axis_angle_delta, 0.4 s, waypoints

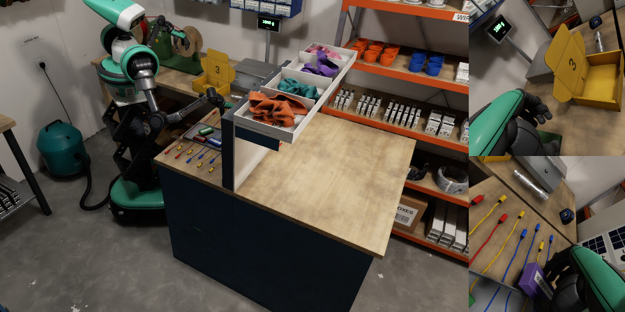R 382 -500 951, 6 -16 -98, 94 33 0, 34, tips 15 21 124, 21 71 126, 4 69 125, -12 67 121, -28 67 109. L 437 217 1100, 7 -2 -100, -91 41 -7, 35, tips 15 -22 124, 21 -71 126, 4 -72 125, -12 -72 121, -27 -74 109. Base. Camera -411 -1876 1982, 40 66 -63, 86 -51 1

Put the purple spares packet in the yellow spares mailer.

right position: 8.6 8.6 2.1; rotation: -0.01 -0.01 1.00 23.1; gripper: 1.9; thumb: 0.1 1.1 -0.2; index: 0.0 -0.9 -0.2; middle: 0.0 -0.1 0.0; ring: 0.0 -0.1 0.0; little: 0.0 0.0 0.0
left position: 0.0 0.0 0.0; gripper: 3.5; thumb: 0.0 0.0 0.0; middle: 0.0 0.1 0.0; ring: 0.0 0.1 0.1; little: 0.0 0.1 0.0
base: 0.0 0.0 0.0
